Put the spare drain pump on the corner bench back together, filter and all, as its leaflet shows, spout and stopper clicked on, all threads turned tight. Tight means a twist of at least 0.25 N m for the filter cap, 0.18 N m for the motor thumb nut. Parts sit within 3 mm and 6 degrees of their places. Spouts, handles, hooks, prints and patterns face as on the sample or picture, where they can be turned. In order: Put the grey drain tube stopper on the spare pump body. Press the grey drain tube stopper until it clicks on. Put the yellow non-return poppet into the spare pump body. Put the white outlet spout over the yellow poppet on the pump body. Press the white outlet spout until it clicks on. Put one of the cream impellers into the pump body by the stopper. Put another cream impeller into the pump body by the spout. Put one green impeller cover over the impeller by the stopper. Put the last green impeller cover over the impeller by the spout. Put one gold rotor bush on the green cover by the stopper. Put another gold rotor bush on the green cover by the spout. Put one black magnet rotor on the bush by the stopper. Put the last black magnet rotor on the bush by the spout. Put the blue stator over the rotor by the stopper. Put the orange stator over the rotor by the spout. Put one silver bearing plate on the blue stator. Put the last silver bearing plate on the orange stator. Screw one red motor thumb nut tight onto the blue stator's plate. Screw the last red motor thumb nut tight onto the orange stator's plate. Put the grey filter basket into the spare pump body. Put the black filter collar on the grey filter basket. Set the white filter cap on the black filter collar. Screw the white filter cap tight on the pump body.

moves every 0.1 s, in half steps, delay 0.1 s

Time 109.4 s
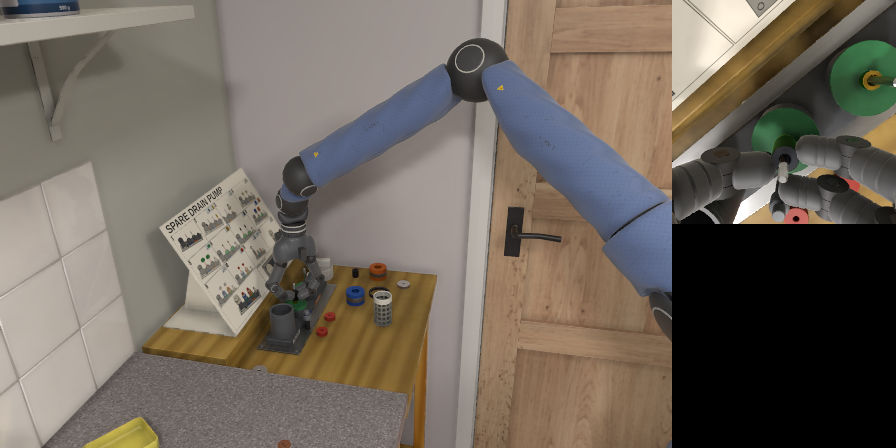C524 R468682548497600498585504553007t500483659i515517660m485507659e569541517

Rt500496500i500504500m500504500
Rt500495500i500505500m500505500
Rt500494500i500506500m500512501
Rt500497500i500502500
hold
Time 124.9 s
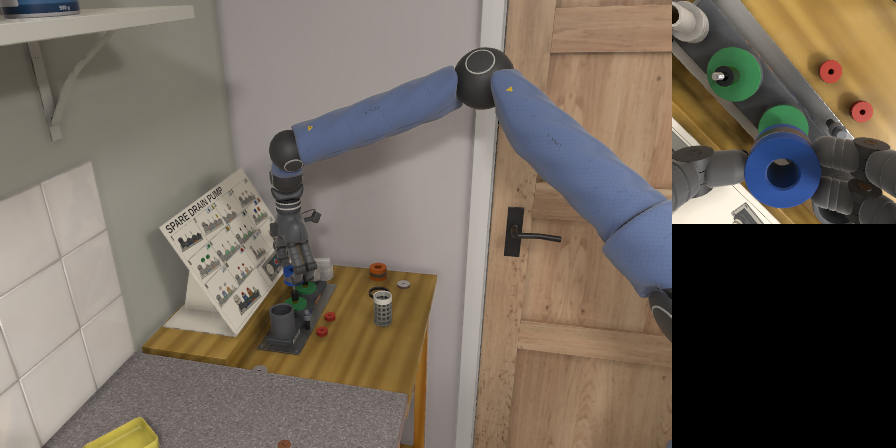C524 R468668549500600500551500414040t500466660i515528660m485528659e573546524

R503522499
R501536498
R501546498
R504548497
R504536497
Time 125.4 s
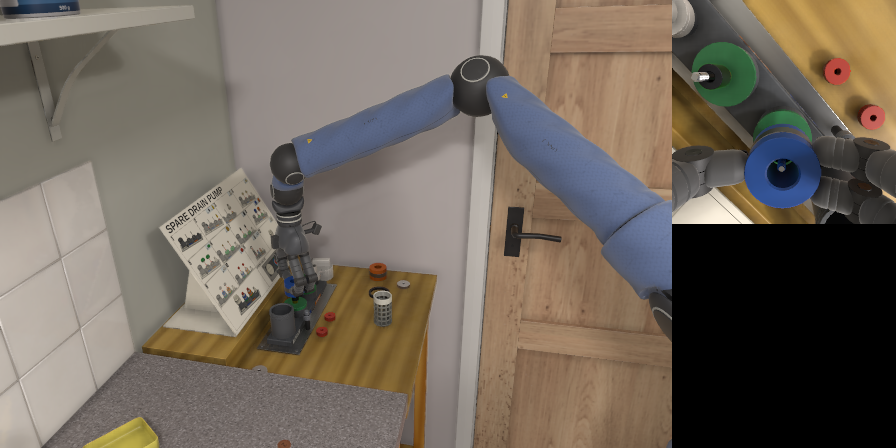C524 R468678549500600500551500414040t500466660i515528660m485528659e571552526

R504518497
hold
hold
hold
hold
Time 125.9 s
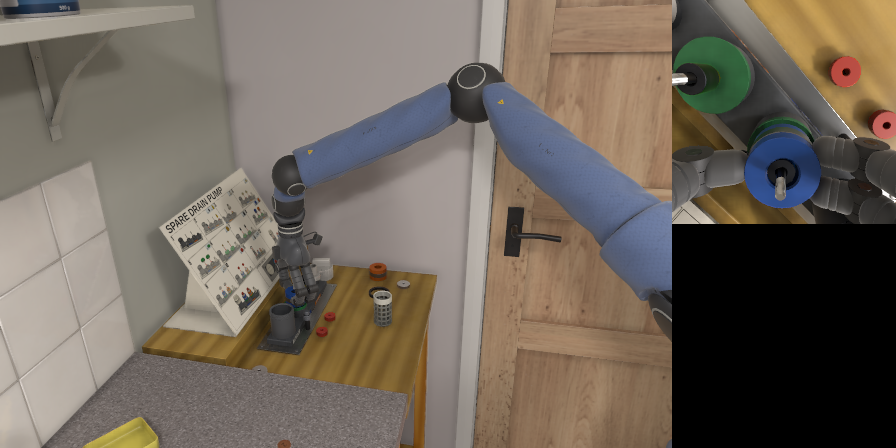C524 R468682549500600500551500414040t500465660i515528660m485528659e571553527

Rt500504499m500496499
Rt500501500i500499500m500499500
Rt500499501i500501500m500501500
Rt500498503i500502500m500502500
Rt500497506i500504500m500504500
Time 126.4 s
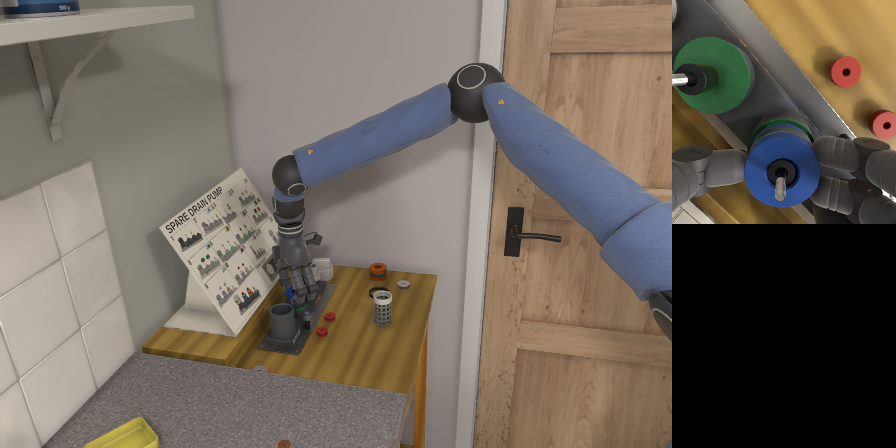C524 R468682549500600500551500414043t500464661i515529660m485529660e571553527

Ri500504500
R503498499t500498504i500505501m500505502
Rt500501497i500505503m500505503
Rt500501496m500504503
R502496497m500502502
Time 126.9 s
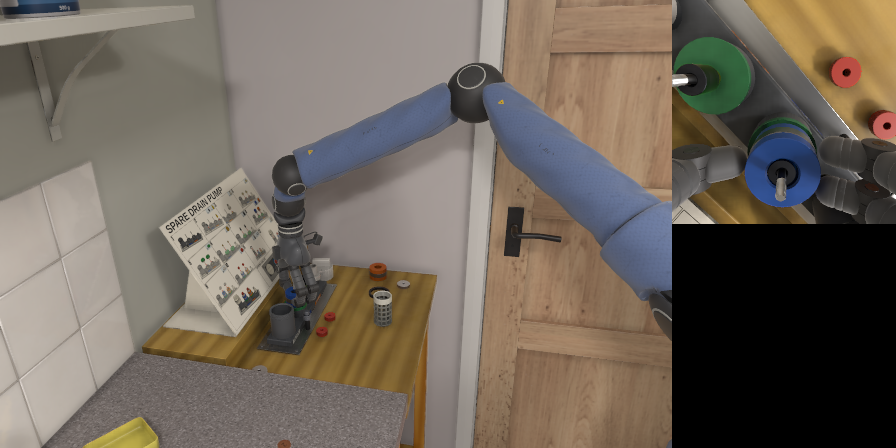C524 R468682549500600500551500414051t500462665i515535662m485535662e571553527

R502492497i500501501
R504474497i500501501
R504454500500502500500t500499500
R510436503500506500500
R517432511500514500500
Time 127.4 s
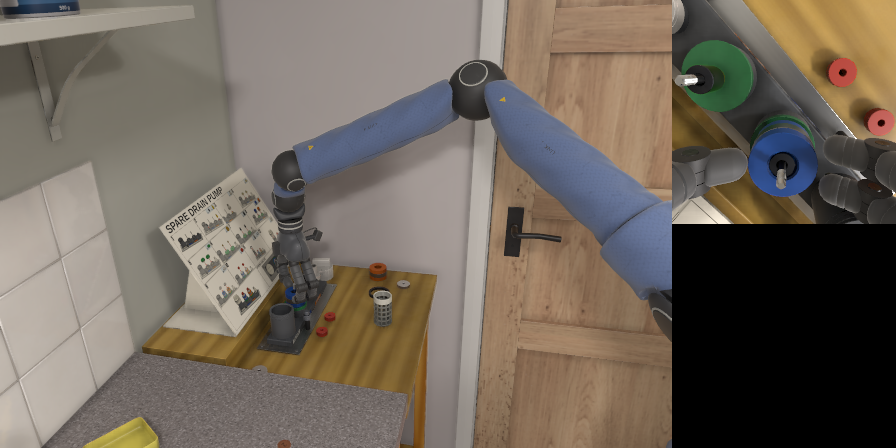C524 R468675550500600500549500413053t500462662i515537664m485537663e573550526

R536440529500532500500
R556458547498550499500
R571480562498562499500
R577494568501568498500
R579506567501570498500
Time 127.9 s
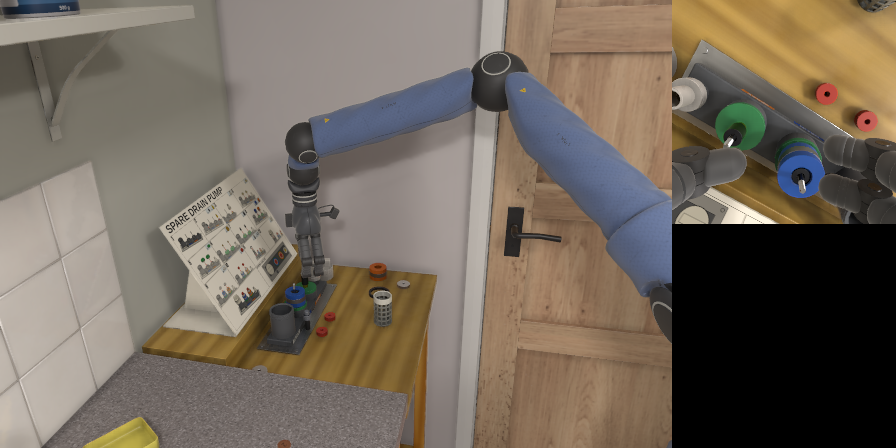C524 R483666563499600500506500400053t500461662i515537664m485537663e589552535

R579510564501570498500e548528533
R579516567499572497500e544520524
R579518567499572497500e543526526
R580524565501570498500e542522523
R579530567501568498500e540526522
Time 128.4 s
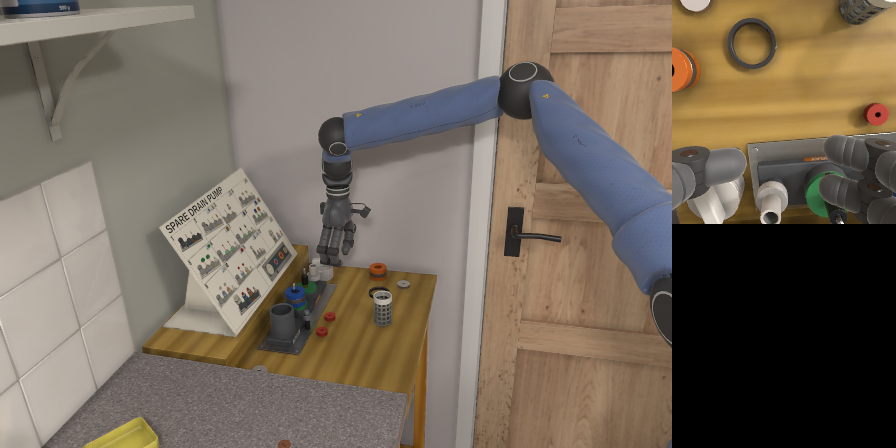C524 R501671579500600499449499414053t500461662i515537664m485537663e605558543

R579530567501568498500e543538526
R577534563501568498500e541550530
R567534556501560498500e534548526
R556532547501550498500e523542520
R540528531501536498500e513534514
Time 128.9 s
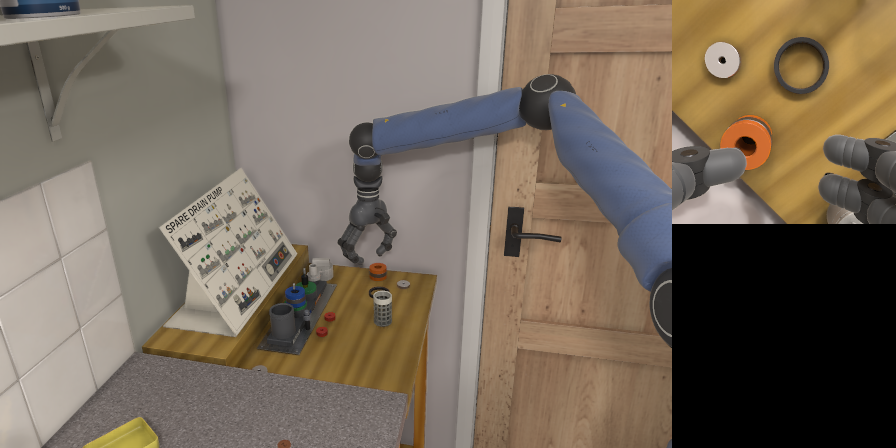C524 R520680596500600499410499457053t500461662i515537664m485537663e618567550

R526522519503522499500
R514512508
R505502498500502500500
R502496497
hold
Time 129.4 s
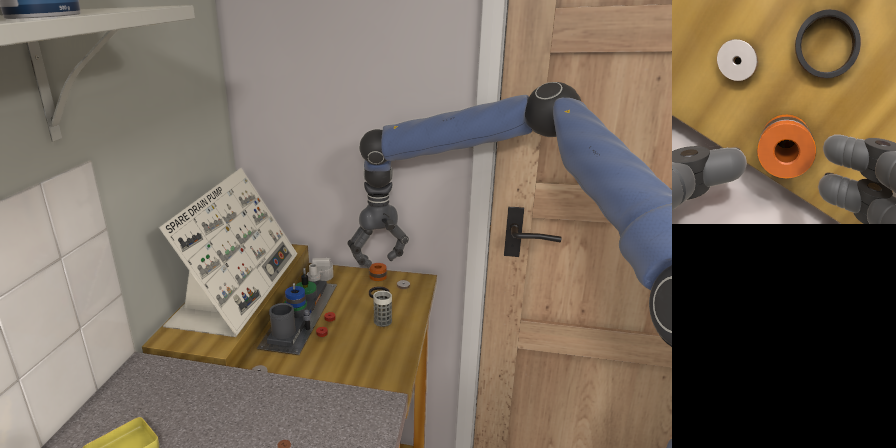C524 R524685600500600499404500471053t500461662i515537664m485537663e619569551

R503498499
R501508498
R500520500502498501500
R500530500
R501530498
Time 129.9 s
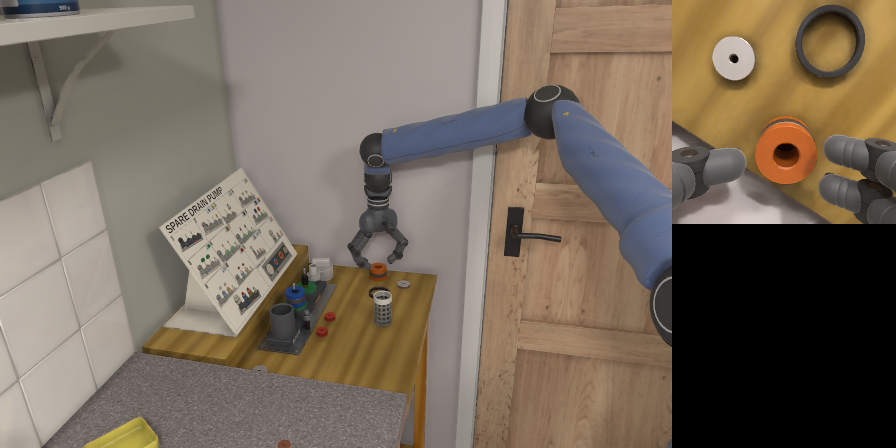C524 R524689600500600500405500470053t500461662i515537664m485537663e619571552

R503526499
R504518497
R504508497
hold
hold
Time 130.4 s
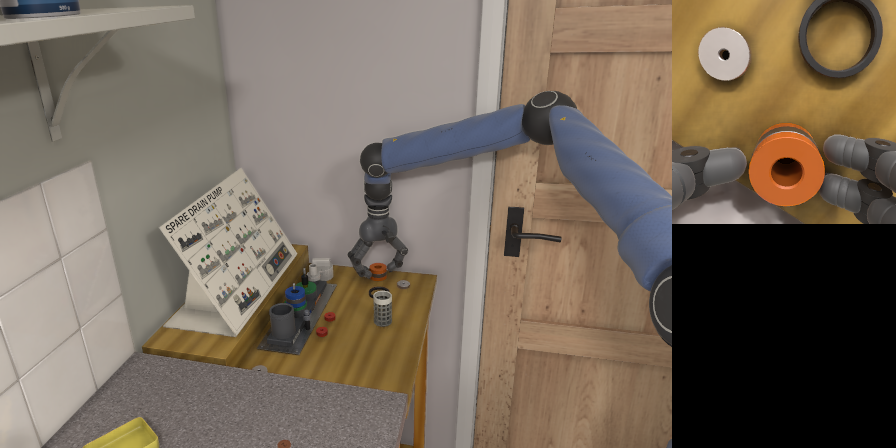C524 R524694600500600500405500470053t500461662i515537664m485537663e619574552

Rt500504497i500496496m500496497
Rt500511496i500488496m500489496
Rt500502499i500499500m500499500
R502496497t500500499i500499499m500499499
Rt500497501i500498498m500498498
Rt500501500i500494497m500494497
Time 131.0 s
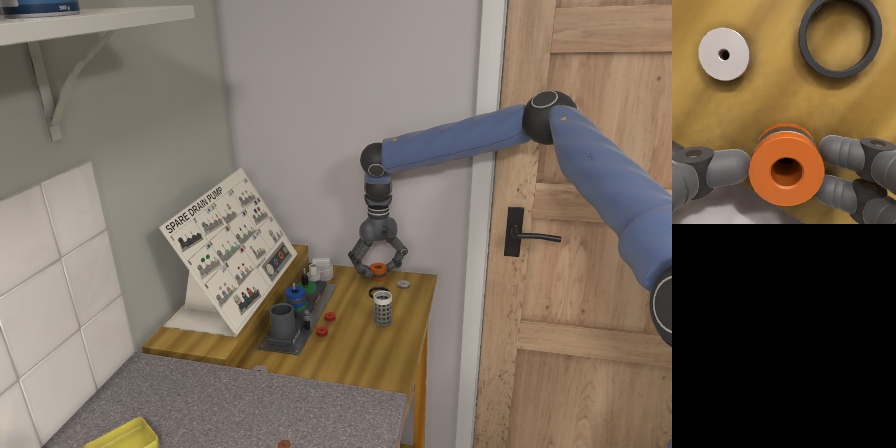C524 R524694600500600500405500470045t500465660i515532661m485532661e619574552

Rt500505500i500493498m500493498
Ri500494498
Rt500506497i500494499m500495499
Ri500494498
R501492498t500506496
R499476497
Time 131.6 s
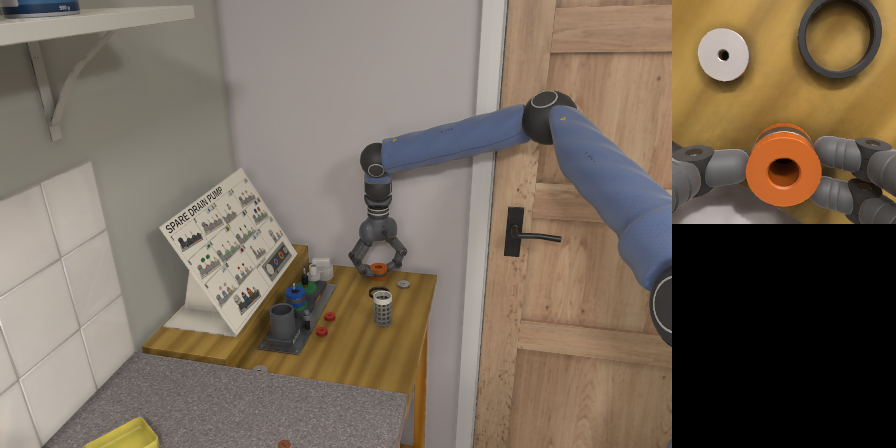C524 R524694600500600500405500470041t500465660i515529660m485528660e619574552

R493456492m500495498
R478434481
R461420471
R444422464e449484485
R435432457e435482482
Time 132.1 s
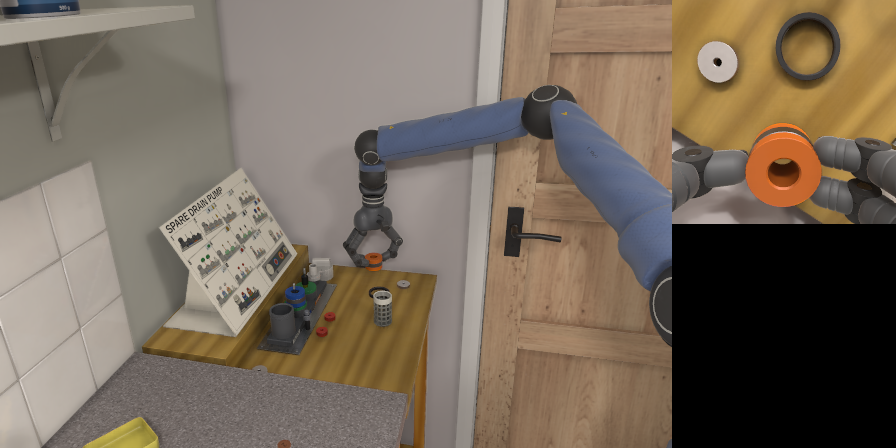C524 R517680596500600500405500470041t500465659i515529660m485528660e614568550

R429442451
R426448452
R428456453
R429460451500502500500e421472465
R425466449e413450447
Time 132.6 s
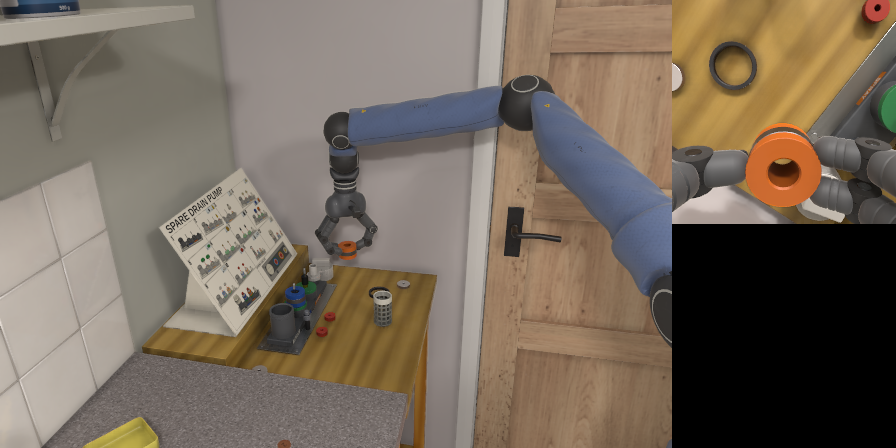C524 R498668585500600500405500470041t500465659i515529660m485528660e597561543

R418468445499500502500e405440436
R416478444e410464443
R421488449
R441506463
R465516476
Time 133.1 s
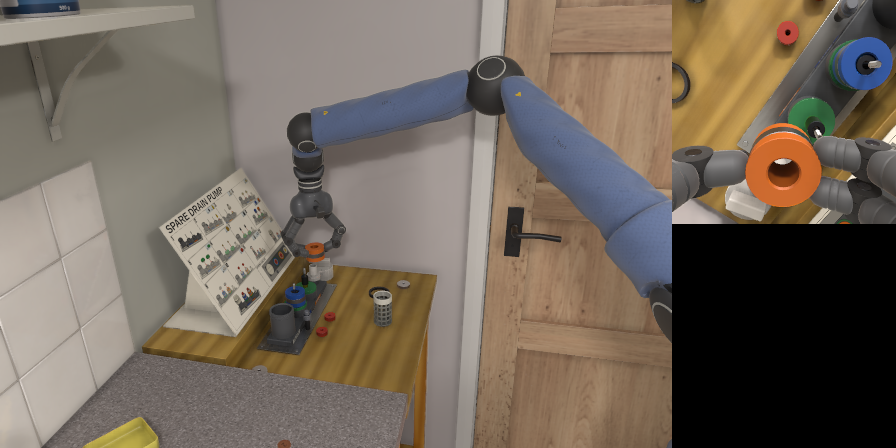C524 R476663571501600500404501470041t500465659i515529660m485528660e577551529

R485514490
hold
hold
hold
hold
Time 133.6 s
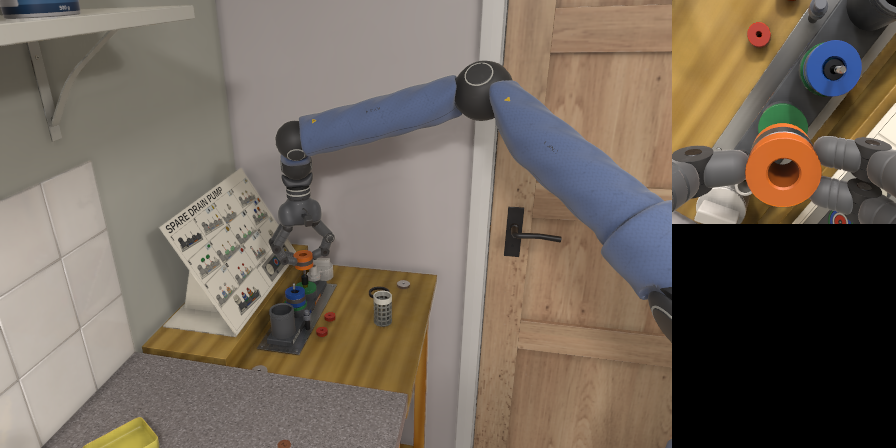C524 R472666569500600500404500470041t500465659i515529660m485528660e575553529

R504502497
R504510497
R504516497
R504520497
R504534497
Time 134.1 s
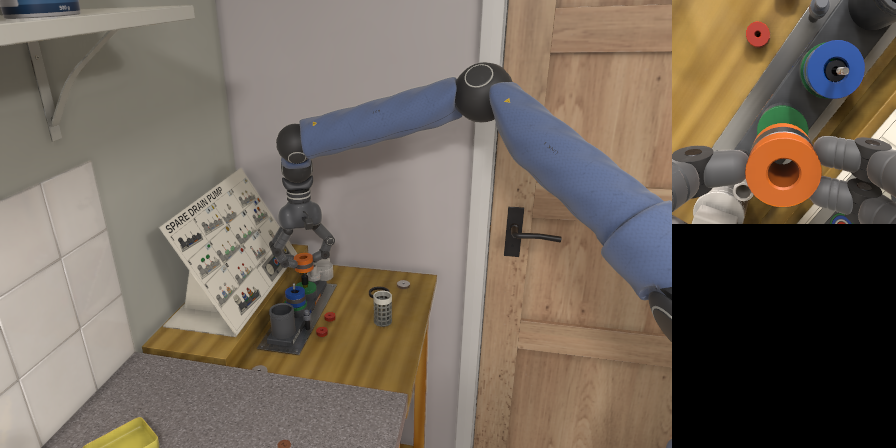C524 R473670569500600500404500470041t500465659i515529660m485528660e575555530

R501548498
R501552498
R504542497
R504522497
hold
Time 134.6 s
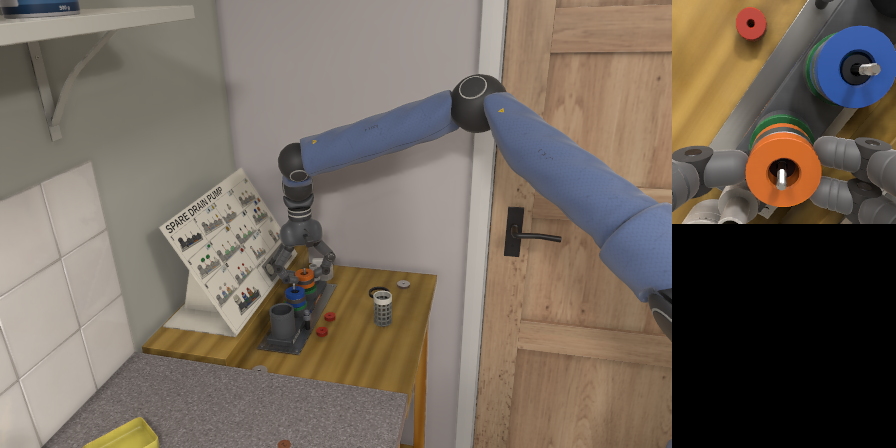C524 R472682569500600500404500471041t500465659i515529659m485528659e574561533

hold
hold
Rt500504499i500496499m500496499
R504496497t500501500i500499500m500499500
Rt500500501i500501500m500501500
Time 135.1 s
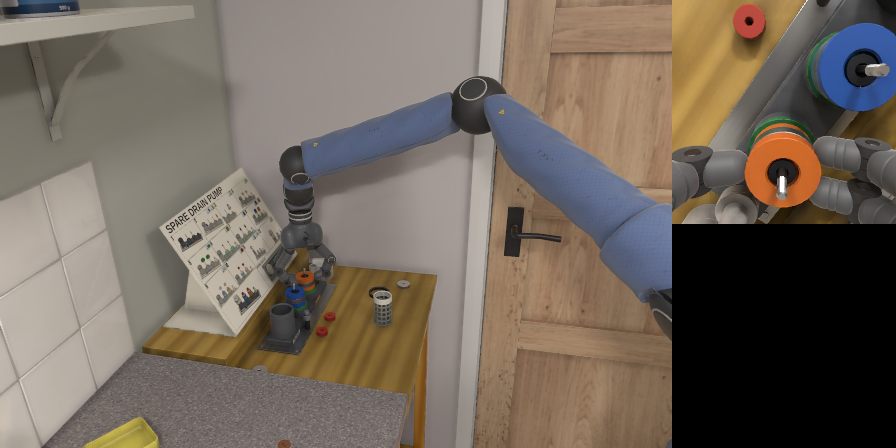C524 R472682569500600500404500470042t500464660i515529660m485528659e574561533

Rt500499502i500502500m500502500
Rt500497505i500503500m500504500
Rm500503500
Ri500502500
Rt500501498i500504503m500504503
Rt500502496
Ri500503502m500504502
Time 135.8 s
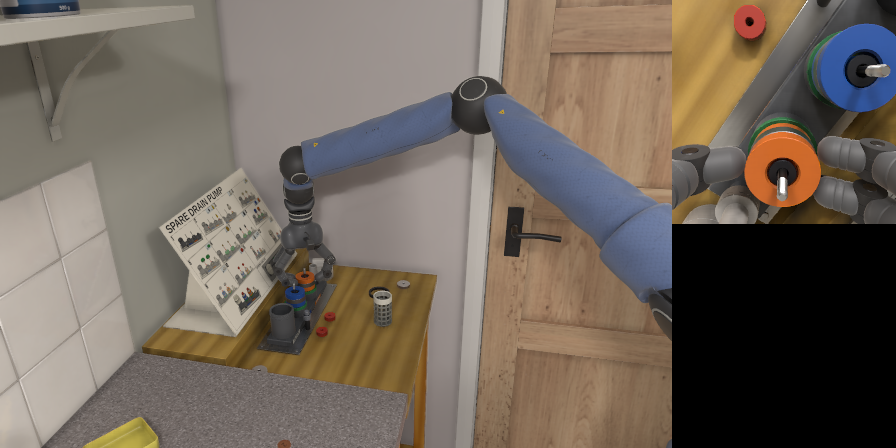C524 R473682569500600500404500470050t500462662i515534662m485534662e574561533

R503492499
R503474499i500501500m500501500
R505450498
R518422501500494500500
R536412506500488500500
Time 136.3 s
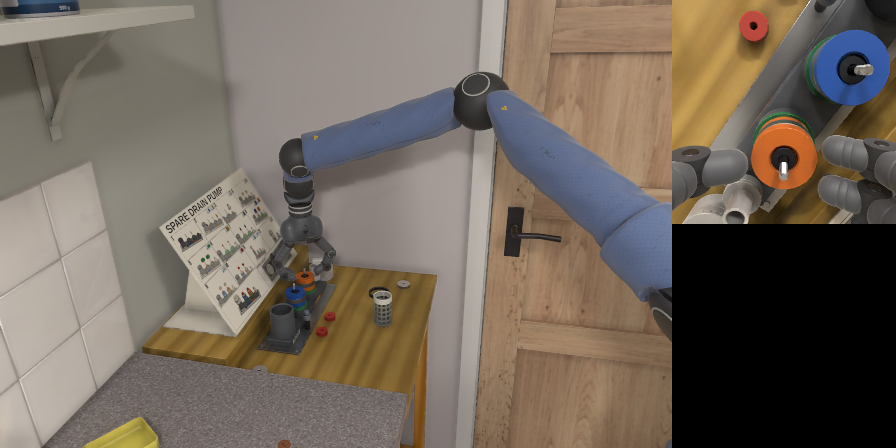C524 R474674569500600500405500469050t500463661i515536662m485536662e577556532

R558426511500478500500
R575452517500472500500e552466506
R588480519500468500500e554456498
R598498520501464498500e557454495
R606514522501462498500e564476508
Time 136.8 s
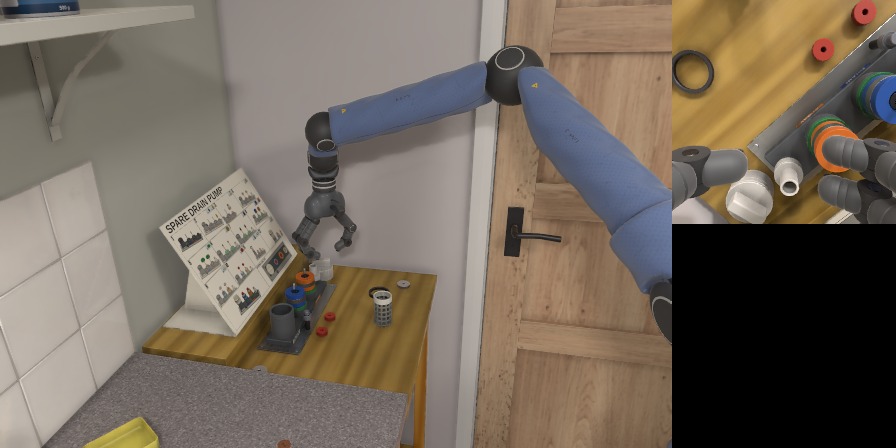C524 R493664574499600500416500446050t500463661i515536662m485536662e595544533

R605526524500460500500e567494519
R604540523498462499500e562504521
R602544522501462498500
R598548520501464498500
R597552519501464498500
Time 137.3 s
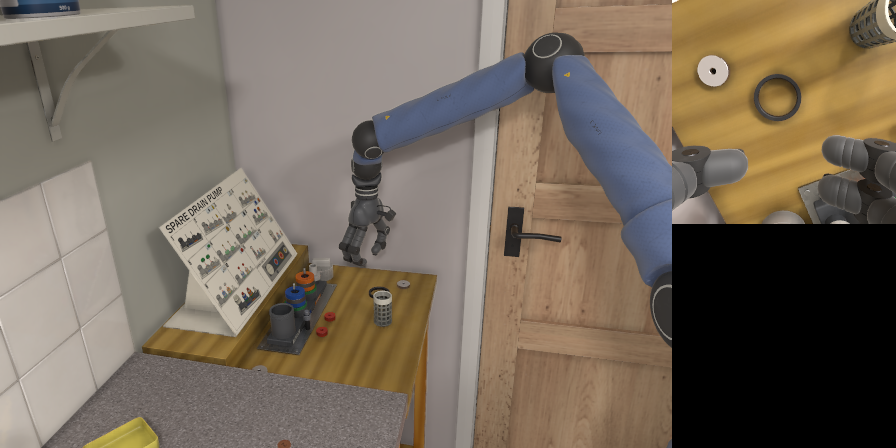C524 R523676581500600499443499418051t500463661i515536662m485536662e615541537

R591556521500466500500
R585558520500468500500
R570554514500474500500e516512509
R548542508501484498500
R526526503501492498500
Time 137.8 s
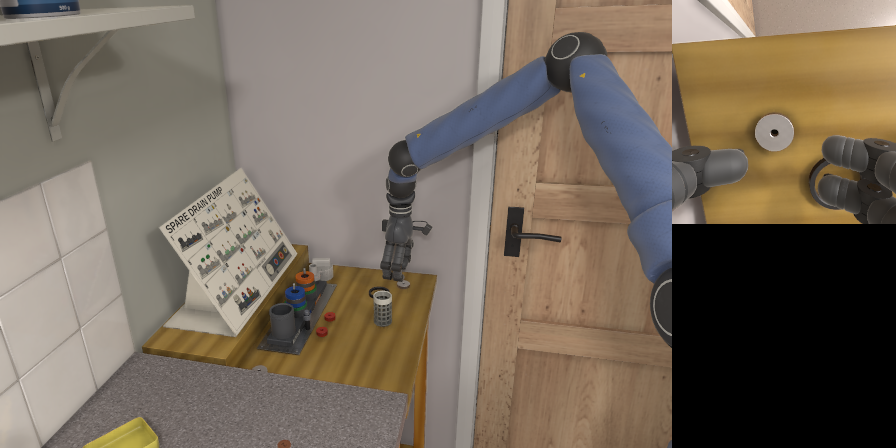C524 R540689586500600499462499407051t500463661i515536662m485536662e623542538

hold
hold
R503494499502500501500
hold
hold
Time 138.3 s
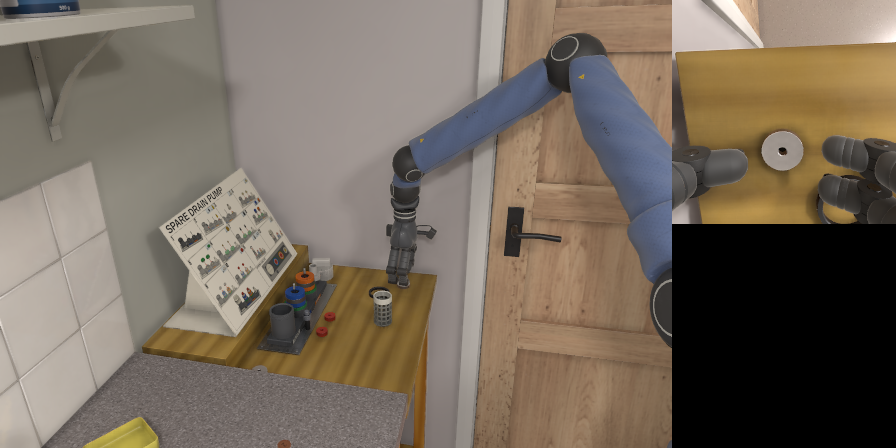C524 R541691586500600500464500407051t500463661i515536662m485536662e624542539

R502510501t500505498i500495498m500495498
R501524503
R500528500
R501520498i500496499m500496499
R504508497t500503500i500499500m500499500
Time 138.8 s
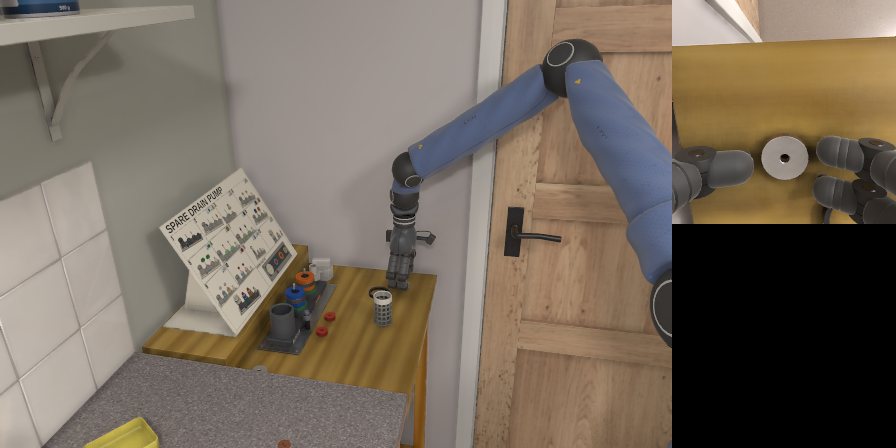C524 R541697587500600500464500407041t500468659i515531660m485531660e622546541

R504500497t500502500i500498500m500498500
hold
hold
Rt500503500i500496500m500496500
Rt500511500i500489500m500489500
R501496498t500501499i500498499m500499499
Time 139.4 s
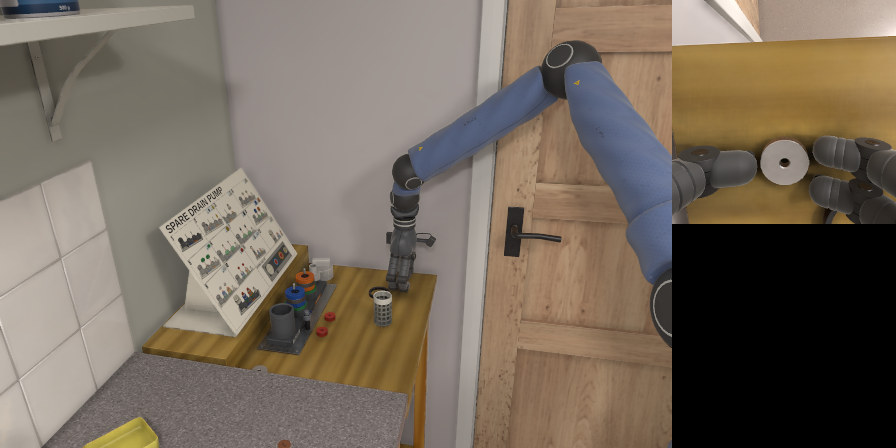C524 R541697587500600500464500407031t500473659i515526660m485526660e623546541

Rt500501500i500497500m500498500
Rt500497500i500499500m500499500
Rt500501499i500496499m500496499
Rt500502500i500497500m500497500
Rt500505500i500496500m500495500
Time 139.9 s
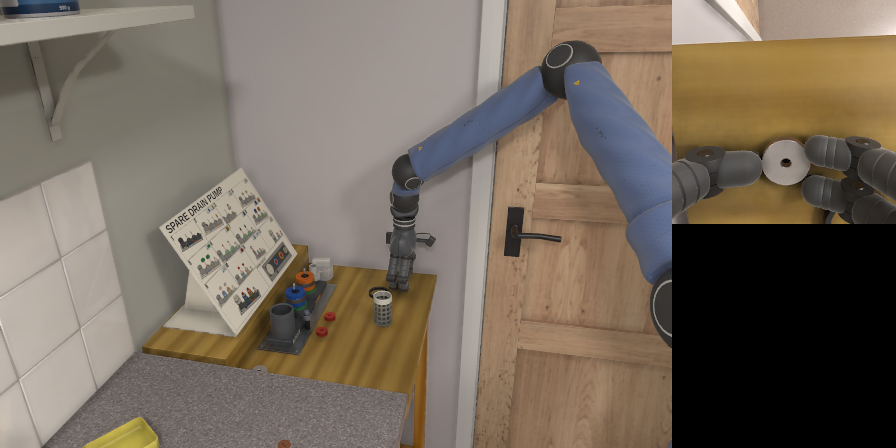C524 R541697587500600500464500407026t500474658i515522660m485522660e622546541

hold
Rt500501499i500499499m500499499
Rt500503498i500497498m500498498
Rt500504496i500496497m500497497
R501494498t500505497
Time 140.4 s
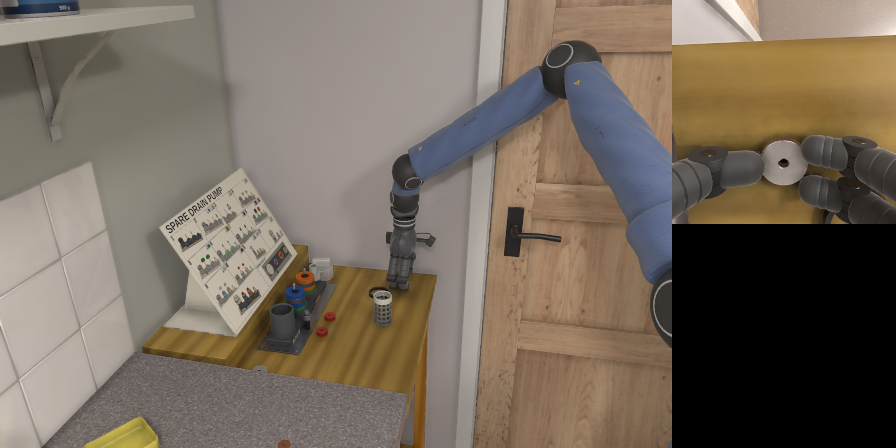C524 R541697587500600500464500407024t500475659i515521660m485522660e622546541

R497474496i500495498m500495498
R490450492t500506498
R471426482
R450414470
R432420462
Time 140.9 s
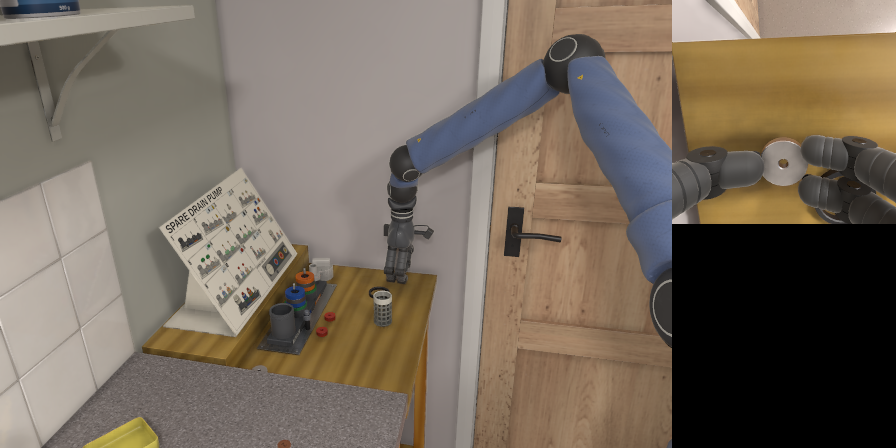C524 R536686584500600500464500407024t500475659i515521660m485521660e622540537

R419430457e445486483
R410444452e434492484
R406452450e429498484
R405460449e426504484
R405462449e423506482
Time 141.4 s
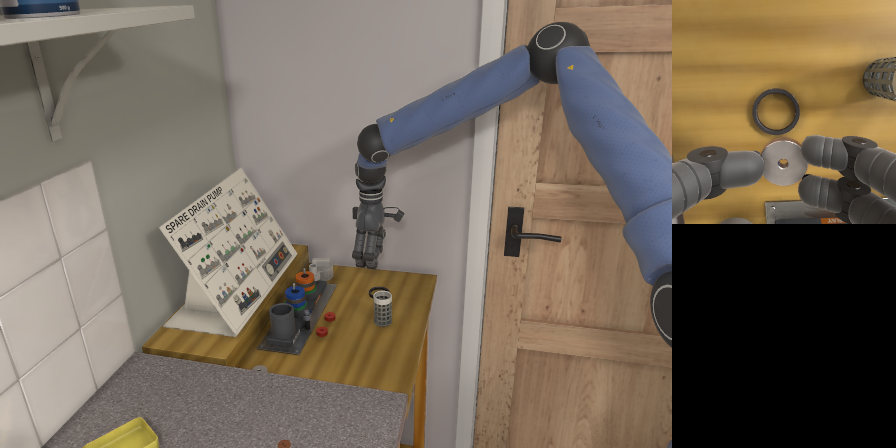C524 R510670571500600500464500407024t500475659i515521660m485521660e606536531

R403470448e419508480
R401476447e414510478
R399482446e412514474
R399488446e411518471
R403496448e410522468
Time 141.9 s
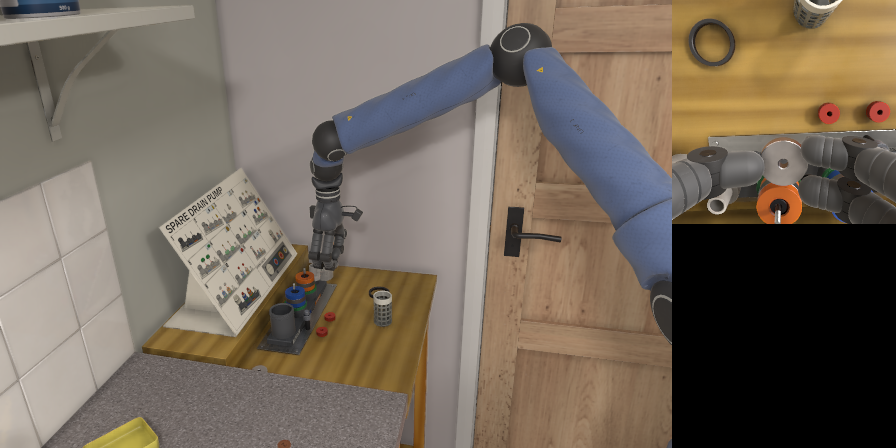C524 R486665559501600500464500407024t500475659i515521660m485521660e584536523

R409504450
R434516463
R460522478
R485514490
hold
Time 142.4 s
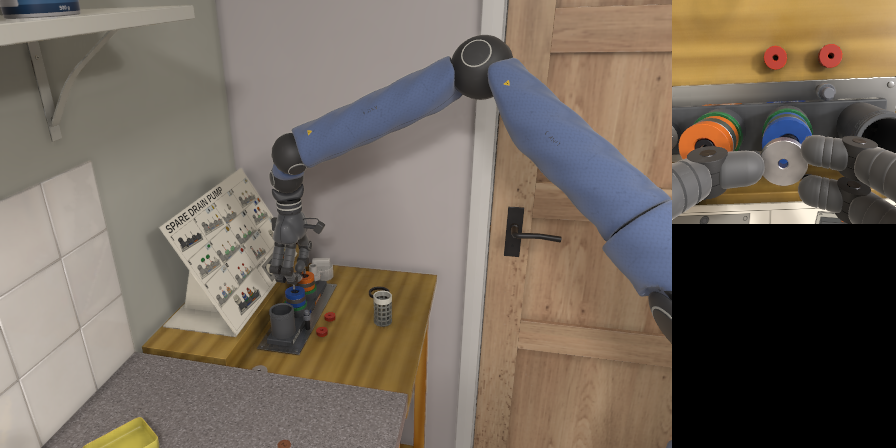C524 R467669549501600500464500407024t500475659i515521660m485521660e570541518

hold
hold
R503504499
R503512499
R503516499
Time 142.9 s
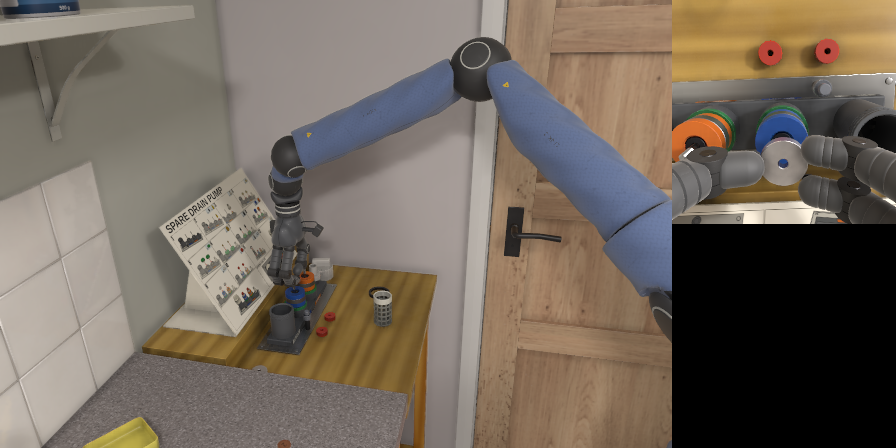C524 R467670549500600500464500407024t500475659i515521660m485521660e570541518

R504514497
R504520497
R504524497
R503516499
hold
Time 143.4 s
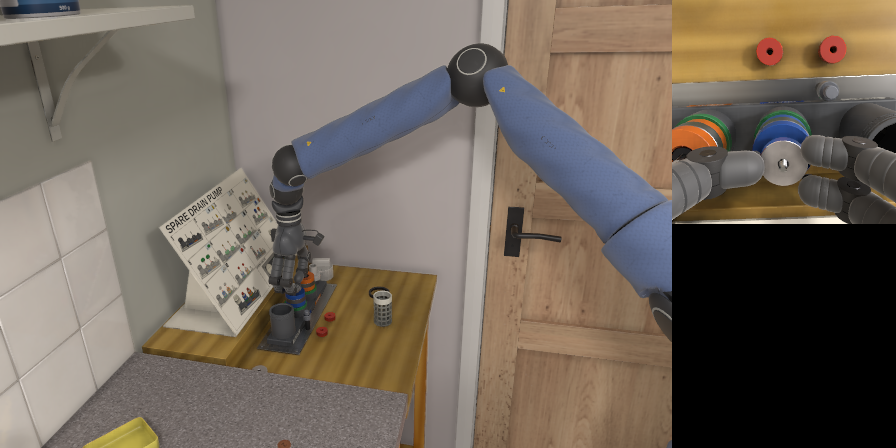C524 R467676549500600500464500407024t500475659i515521660m485521660e569544520

hold
hold
Rt500503498i500498499m500498499
Rt500500499i500499500m500499500
Rt500498500i500502500m500502500
Rt500497500i500503500m500503500
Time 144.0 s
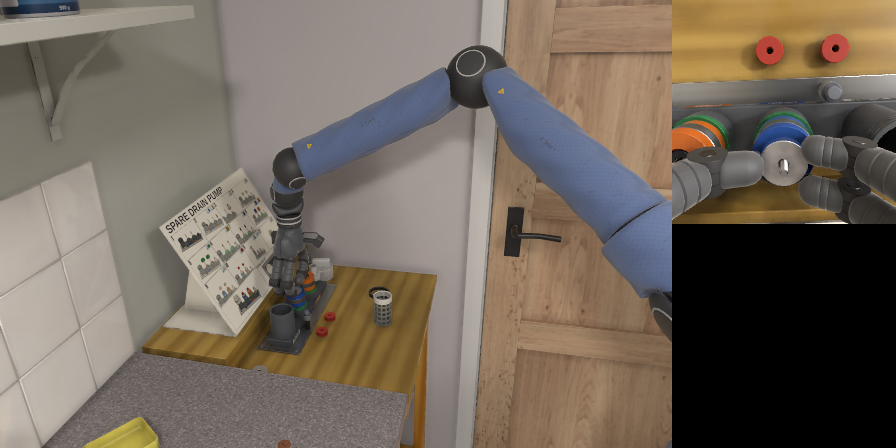C524 R467677549500600500464500407024t500474659i515521660m485521660e569544520

Rt500495500i500505500m500505500
Rt500497500i500506500m500505500
Ri500504500
hold
Rt500501500
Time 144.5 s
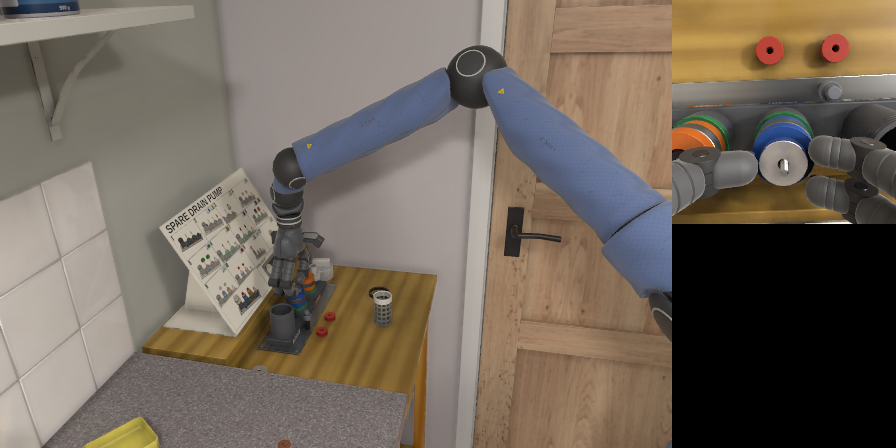C524 R467677549500600500464500407035t500470659i515527660m485527660e569544520

hold
R503486495500498500500
R502464492499494502500
R499444481499480502500
R497436464497458501500
R492446448497440501500
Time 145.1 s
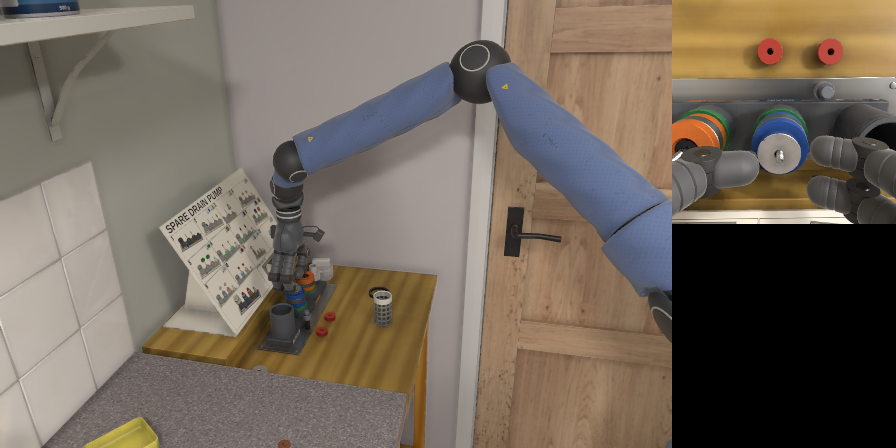C524 R467668546499600499479499402034t500471659i515527660m485527660e571538516

R490466440497430501500
R491486438497426498500
R491498438497424498500
R490506435496424500500e467498473
R492510436494426499500e470516492
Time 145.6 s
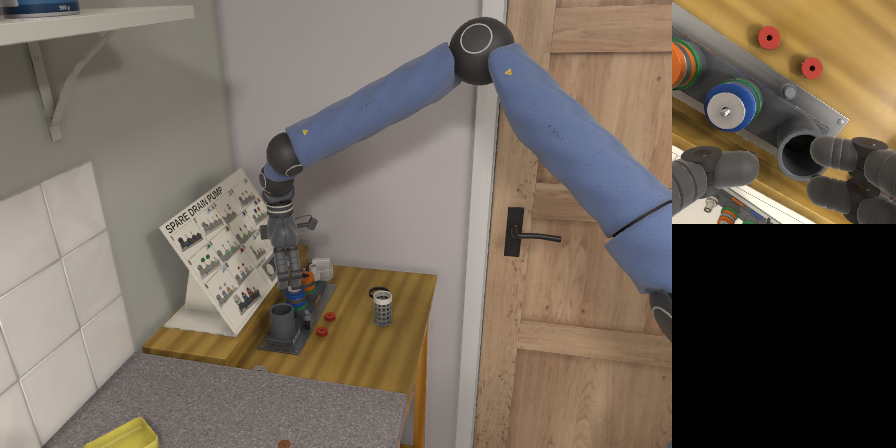C524 R464664529502600496545496411034t500471659i515527660m485527660e566530505

R491516438495426497500e466528499
R491524438497424496500e459530496
R490530435497424496500e458538497
R489532432497424496500e456540496
R490538435497426496500e451536489
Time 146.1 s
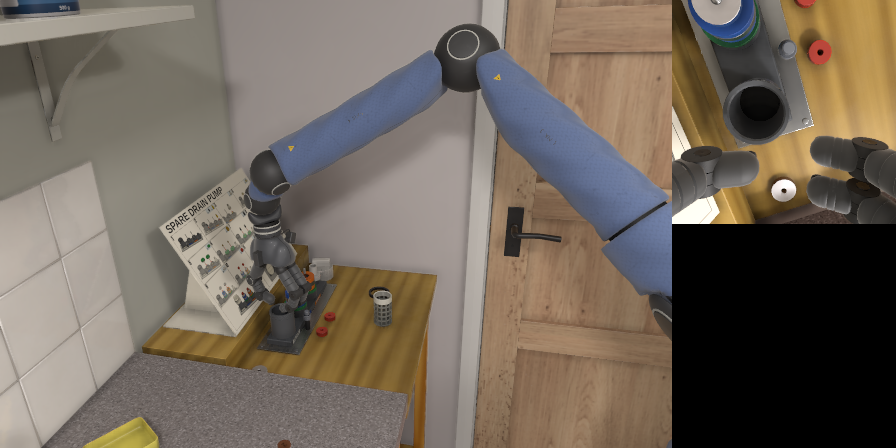C524 R461671515508600496588491454034t500471659i515527660m485527660e558536504

R490544435499426497500e449536485
R491552438500428496500e449546490
R492560445500434496500e450554495
R494558458499450497500e457552499
R498550474500470500500e469540499
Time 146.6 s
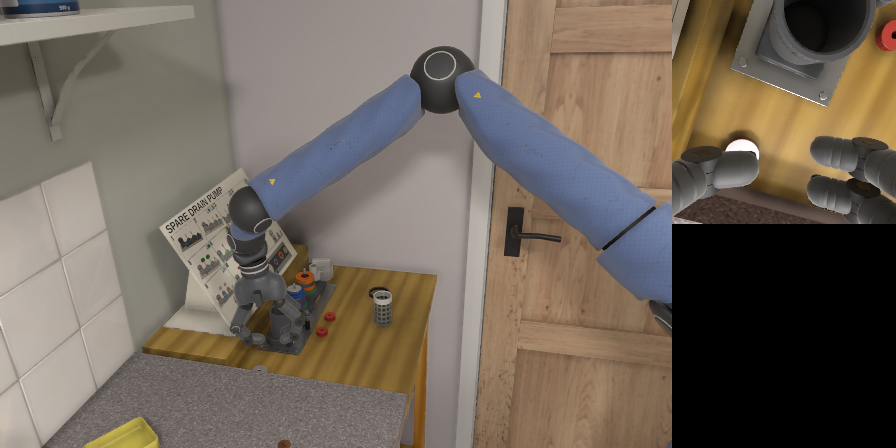C524 R458685499513599502598486516034t500471659i515527660m485527660e546546501

R502532488500486500500
hold
R502498497
hold
hold
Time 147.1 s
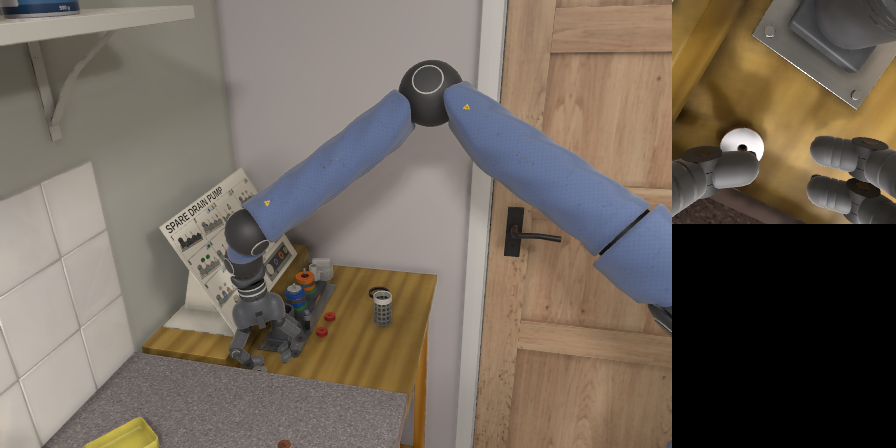C524 R458692497513599504596486526034t500471659i515527660m485527660e545548501

R503506499t500501500i500499500
R504514497t500506498i500495498m500495498
R504518497t500503500i500496500m500497500
R501514498t500505498i500496498m500496499
R503508499t500512495i500490496m500490496
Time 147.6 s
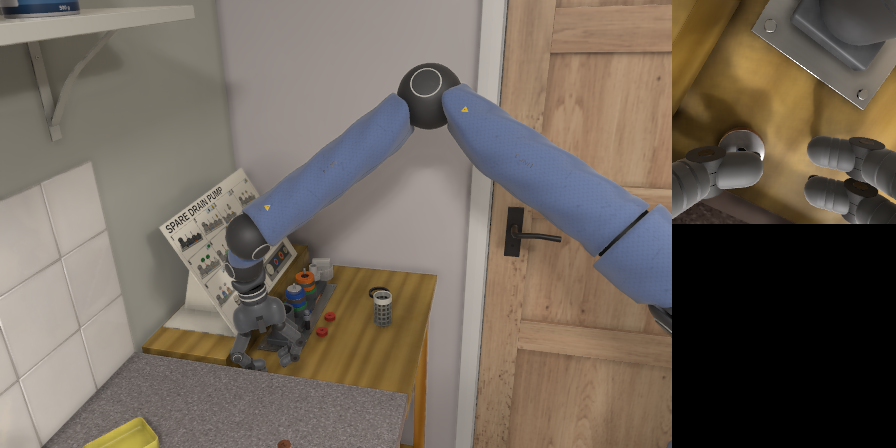C524 R458695497514599504596486526027t500475658i515524659m485525659e543550501

R503504499t500501500i500498500m500498500
R512500500t500506498i500493498m500494498
R520496497t500493504i500505503m500504503
R526498498t500494503
R529496498t500493503
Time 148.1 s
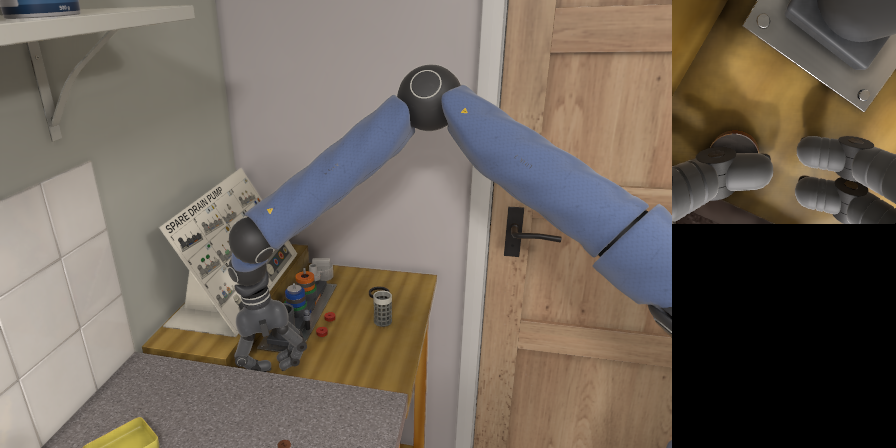C524 R460696497513599504596486526018t500480657i515519658m485520658e546550503

R529498498t500495503
R524498497t500496502
R515488497t500498502
R507480499
R503482499t500501500
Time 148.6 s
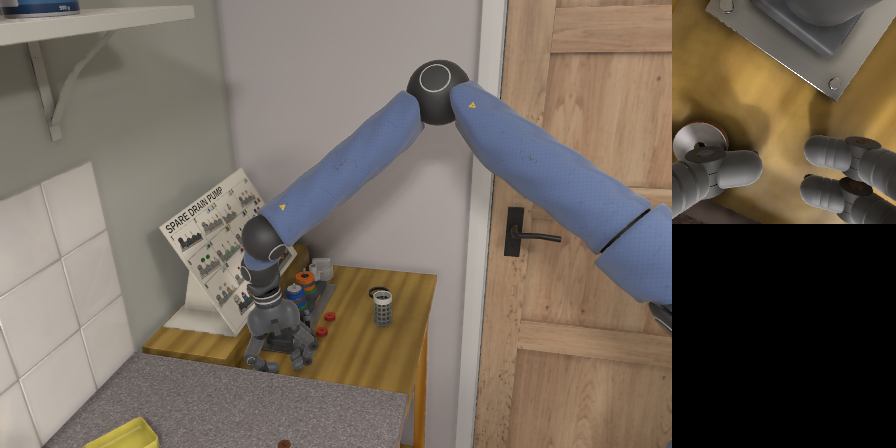C524 R466695497513599504596487526028t500473660i515523660m485523660e549548506

Rt500502499
hold
R501496498t500502499
hold
hold
R490480497
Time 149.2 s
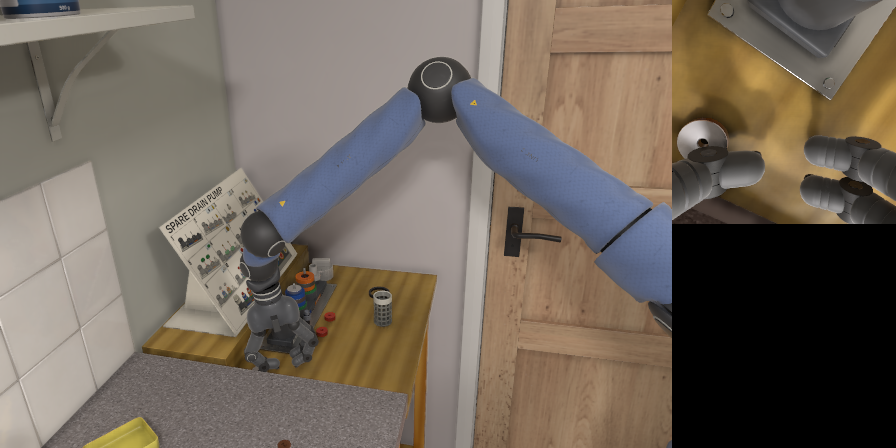C524 R465694497514599504596486526025t500475659i515523660m485523660e549547505

R479468497
R467478498
R467498498
R478506499
hold
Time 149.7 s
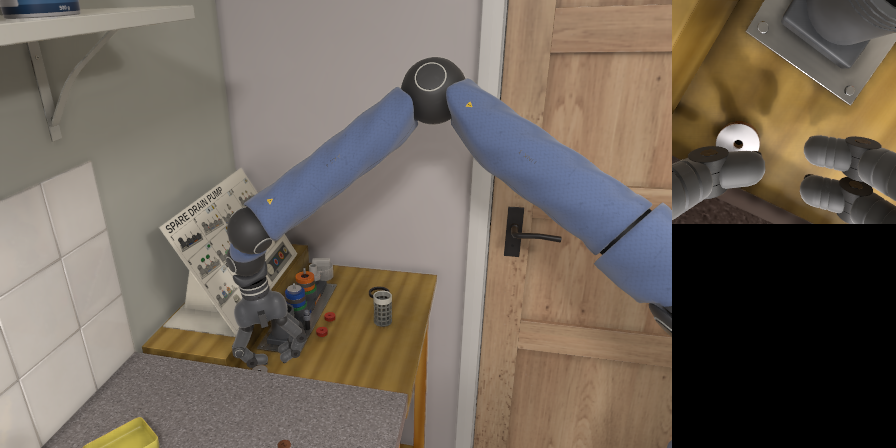C524 R458691497514599504596486526025t500475659i515523660m485523660e545547501

hold
hold
hold
R501506498
R501514498
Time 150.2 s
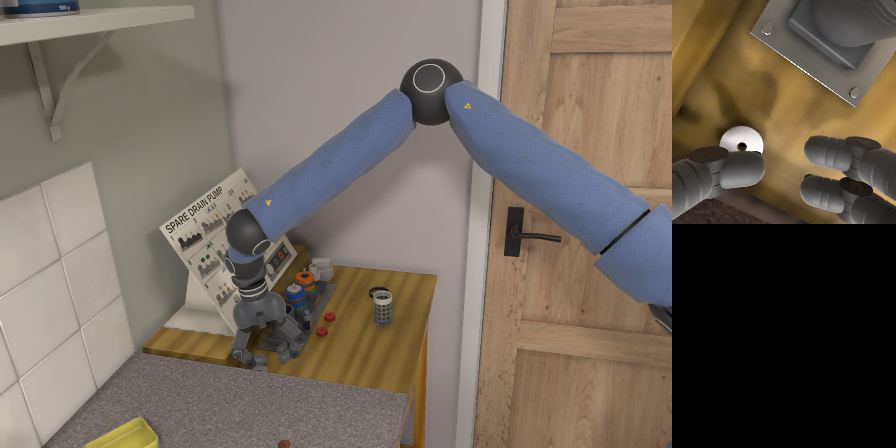C524 R458692497513599504596486526025t500475659i515523660m485523660e544548501

R503518499
R503516499
R503510499
R504504497
R513502498
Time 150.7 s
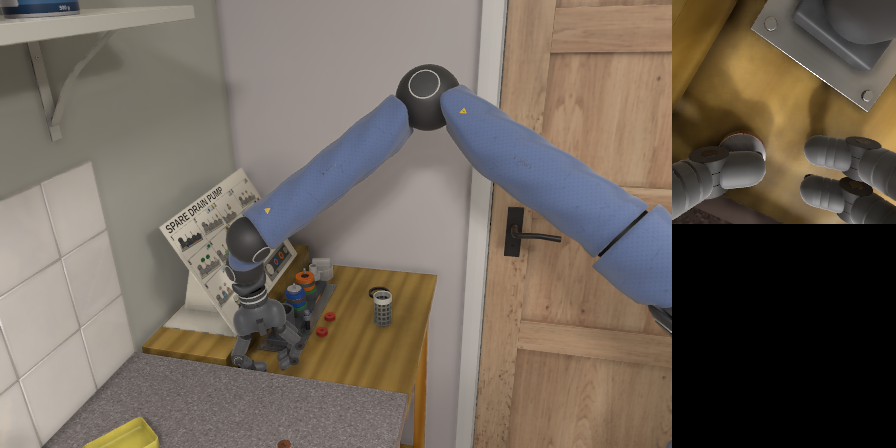C524 R458696497513599504596486526024t500476658i515523660m485523660e543550501

R519500499
R525500500e510510519
R530500499
R530500499t500498501
R526498498t500498502
